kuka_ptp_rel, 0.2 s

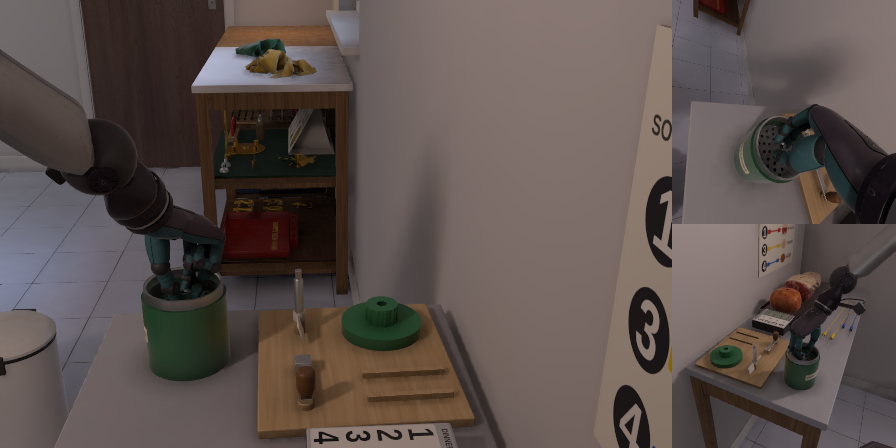R joints 50 46 56 116 -20 13 -41, 495 68 97, 0 1 -100, 66 76 1, 7, tips 15 36 124, 24 59 125, 6 57 125, -10 43 55, -22 42 51. Torso joints 716. Camera 573 -767 515, 12 92 -37, 99 -13 0

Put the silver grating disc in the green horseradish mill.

PTP_REL {A1 -0.44, A2 0.50, A3 -0.68, A4 0.03, A5 -0.28, A6 -0.62, A7 -0.09}
GRIP(0.0)
